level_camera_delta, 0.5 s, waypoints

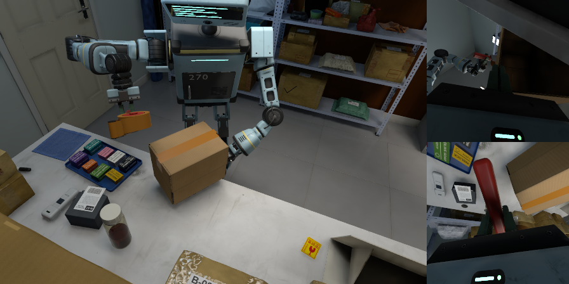R -305 639 825, 12 89 -45, 97 0 26, 22. L -53 912 922, -72 -49 -49, 58 -5 -81, 3. Base. Camera 1729, 2 67 74, 100 -2 0

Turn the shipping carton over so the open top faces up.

R500499500498500499478 L557441471438502457499 B500500500
